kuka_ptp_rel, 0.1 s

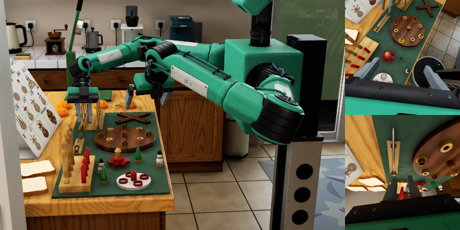R joints 95 22 -97 72 -55 64 -65, 691 5 100, -8 58 -81, -97 -25 -8, 26. L joints 105 76 -84 123 118 -70 -22, 477 257 233, 21 -57 -79, -94 -34 0, 110. Torso joints 647. Base. Camera 529 1628 632, -9 -95 -30, -100 10 1

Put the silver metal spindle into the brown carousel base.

R: PTP_REL {A1 -0.06, A2 0.29, A3 -1.51, A4 -0.35, A5 1.89, A6 -2.44, A7 1.33}
L: PTP_REL {A1 0.26, A2 -0.08, A3 0.19, A4 -0.19, A5 0.27, A6 -0.33, A7 0.07}
SET_torso({t1 -3.1})
